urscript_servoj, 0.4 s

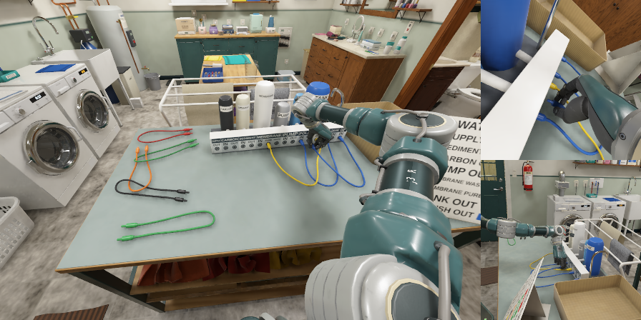R joints 107 78 -122 71 -115 89 -63, 422 -667 899, 6 0 -100, -52 -85 -3, 9, tips 15 35 124, 23 58 126, 6 59 125, -10 43 56, -22 42 51. Torso joints 653. Base. Head -36 43. Camera 120 -55 1380, 59 -43 -68, -59 -81 0
servoj([1.8686, 1.3668, -2.1235, 1.2336, -2.0087, 1.5594, -1.0967])
rq_move(232)
set_thumb([0.015, 0.035, 0.124])
set_index([0.023, 0.058, 0.126])
set_middle([0.006, 0.059, 0.125])
set_ring([-0.010, 0.043, 0.056])
set_little([-0.022, 0.042, 0.051])
set_torso([0.653])
set_base([0.000, 0.000, 0.0000])
set_head([-0.6270, 0.7492])

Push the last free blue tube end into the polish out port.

servoj([1.8648, 1.3585, -2.1219, 1.2185, -2.0043, 1.5557, -1.1031])
rq_move(255)
set_thumb([0.018, 0.055, 0.117])
set_index([0.022, 0.047, 0.122])
set_middle([0.005, 0.051, 0.121])
set_ring([-0.011, 0.042, 0.056])
set_little([-0.021, 0.042, 0.051])
set_base([0.000, 0.000, 0.0002])
set_head([-0.6260, 0.7492])
